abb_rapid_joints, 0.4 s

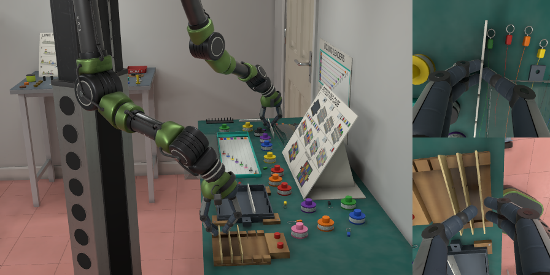R joints 12 -2 83 33 -54 124, 488 -257 64, 0 0 -100, -86 -51 0, 10, tips 0 -14 145, 12 12 146, -12 13 146. L joints 79 19 49 38 -39 102, 208 743 26, -10 17 -98, 87 49 0, 0, tips 0 7 145, 12 -7 146, -12 -7 146. Torso joints 814. Base. Camera 1071 -1347 721, -47 83 -32, 87 48 -3
T_ROB_R: MoveAbsJ [12.0,-2.5,83.2,32.7,-53.6,124.4], vmax, fine, tool0;
T_ROB_R: g_MoveTo 9.6;
T_ROB_R: Set_thumb [0.0,-14.0,145.2];
T_ROB_R: Set_index [11.5,12.4,146.5];
T_ROB_R: Set_middle [-11.5,12.9,146.5];
T_ROB_L: MoveAbsJ [78.9,18.6,48.8,38.5,-38.6,101.9], vmax, fine, tool0;
T_ROB_L: g_MoveTo 0.0;
T_ROB_L: Set_thumb [0.0,7.5,144.7];
T_ROB_L: Set_index [11.5,-7.1,146.5];
T_ROB_L: Set_middle [-11.5,-6.9,146.4];
Set_torso [814.2];
Set_base [0.0,0.0,0.0];

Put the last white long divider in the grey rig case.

T_ROB_R: MoveAbsJ [12.1,-2.5,83.2,32.8,-53.7,124.3], vmax, fine, tool0;
T_ROB_R: g_MoveTo 10.4;
T_ROB_R: Set_thumb [0.0,-14.7,145.3];
T_ROB_R: Set_index [11.5,13.2,146.8];
T_ROB_R: Set_middle [-11.5,13.4,146.8];
T_ROB_L: MoveAbsJ [77.1,9.4,70.3,33.2,-51.5,106.4], vmax, fine, tool0;
T_ROB_L: Set_thumb [0.0,-5.3,138.3];
T_ROB_L: Set_index [11.5,4.9,141.6];
T_ROB_L: Set_middle [-11.5,3.3,141.6];
